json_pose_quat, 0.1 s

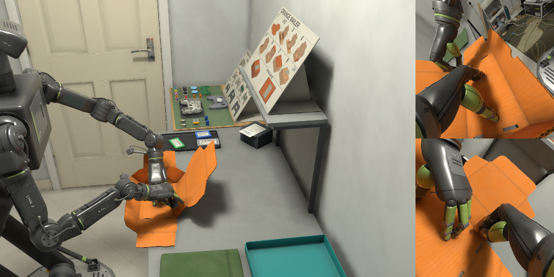R 520 -86 807, 33 12 -94, 88 33 35, 0, tips 13 46 122, 21 50 125, 3 49 125, -13 51 122, -27 86 110. L 467 19 774, 1 -3 -100, 4 100 -3, 96, tips 15 14 122, 21 -103 125, 4 -102 123, -12 -105 122, -28 -103 103. Base. Camera 476 -1337 1850, 13 85 -52, 99 -16 -1
{"right": {"position": [0.520, -0.086, 0.807], "rotation": [0.104, 0.560, 0.809, 0.145], "gripper": 0.000, "thumb": [0.013, 0.046, 0.122], "index": [0.021, 0.050, 0.125], "middle": [0.003, 0.049, 0.125], "ring": [-0.013, 0.051, 0.122], "little": [-0.027, 0.086, 0.110]}, "left": {"position": [0.467, 0.019, 0.774], "rotation": [0.006, 0.019, 1.000, -0.014], "gripper": 0.096, "thumb": [0.015, 0.014, 0.122], "index": [0.021, -0.103, 0.125], "middle": [0.004, -0.102, 0.123], "ring": [-0.012, -0.105, 0.122], "little": [-0.028, -0.103, 0.103]}, "base": [0.000, 0.000, 0.000]}

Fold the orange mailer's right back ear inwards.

{"right": {"position": [0.529, -0.081, 0.800], "rotation": [0.115, 0.606, 0.776, 0.132], "thumb": [0.019, 0.073, 0.108], "index": [0.019, 0.032, 0.117], "middle": [0.005, 0.041, 0.120], "little": [-0.028, 0.085, 0.110]}, "left": {"position": [0.463, 0.024, 0.756], "rotation": [-0.002, 0.021, 1.000, -0.002], "thumb": [0.015, 0.010, 0.124], "index": [0.021, -0.104, 0.125], "middle": [0.004, -0.104, 0.126]}}
